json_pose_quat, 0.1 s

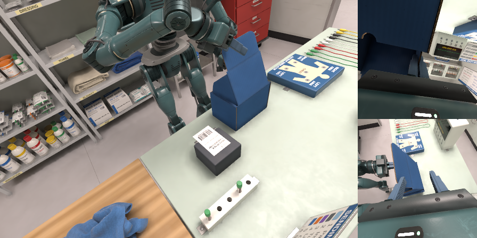R 564 -75 1135, 14 71 -69, 99 -6 14, 62. L 496 80 960, 97 1 -25, -1 100 1, 2. Base. Camera 943 -471 1414, -66 29 -70, 56 80 -20
{"right": {"position": [0.564, -0.075, 1.135], "rotation": [0.218, -0.651, -0.650, -0.325], "gripper": 0.062}, "left": {"position": [0.496, 0.080, 0.960], "rotation": [0.611, 0.000, 0.791, 0.006], "gripper": 0.002}, "base": [0.000, 0.000, 0.000]}

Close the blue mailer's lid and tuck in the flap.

{"right": {"position": [0.567, -0.045, 1.125], "rotation": [0.219, -0.650, -0.649, -0.329]}, "left": {"position": [0.496, 0.080, 0.959], "rotation": [0.609, 0.001, 0.793, 0.008], "gripper": 0.000}}
